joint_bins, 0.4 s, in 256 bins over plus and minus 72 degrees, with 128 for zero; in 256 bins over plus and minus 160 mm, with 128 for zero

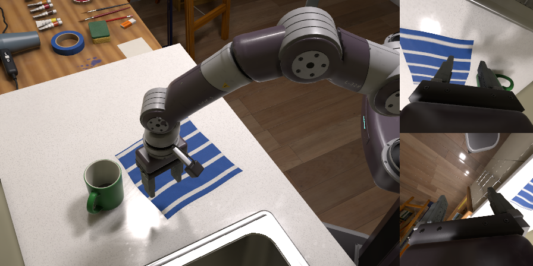R joints 12 0 -1 128 0 53 -12, 327 -243 279, 0 0 -100, 0 100 0, 94. L joints 14 50 8 75 0 47 -50, 542 309 91, -1 0 -100, 59 81 -1, 58. Torso joints 807. Camera 352 793 857, 15 -64 -76, -96 -29 5

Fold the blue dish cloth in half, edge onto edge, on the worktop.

128 128 128 128 128 128 128 255 129 129 131 130 128 122 128 80 128
